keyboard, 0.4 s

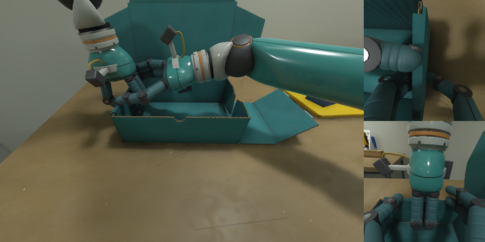R -117 138 287, -96 26 3, 0 -12 99, 81, tips 0 -50 145, 12 48 147, -12 48 147. L -128 208 288, 13 99 0, -99 13 2, 6, tips 0 11 143, 12 -12 146, -12 -12 146. Base. Head 0 40. Camera 235, 0 64 77, 100 0 0

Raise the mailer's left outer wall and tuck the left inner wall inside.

R> d2 f11 L> x6
